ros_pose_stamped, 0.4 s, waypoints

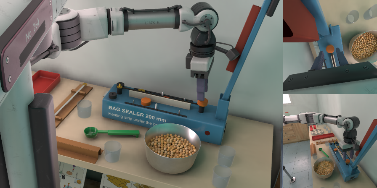R 676 -481 136, -2 -13 -99, -97 26 -1, 40. Base. Camera -300 -310 710, 85 0 -52, 4 -100 7
pose: {position: {x: 0.6760, y: -0.4813, z: 0.1363}, orientation: {x: 0.606, y: -0.793, z: 0.046, w: 0.050}}
gripper: {position: 0.0400}
base: {forward: 0.0000, left: 0.0000, turn_left: 0.000}

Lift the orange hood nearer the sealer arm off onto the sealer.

pose: {position: {x: 0.6734, y: -0.4852, z: 0.1130}, orientation: {x: 0.606, y: -0.792, z: 0.047, w: 0.054}}
base: {forward: 0.0000, left: 0.0001, turn_left: 0.000}
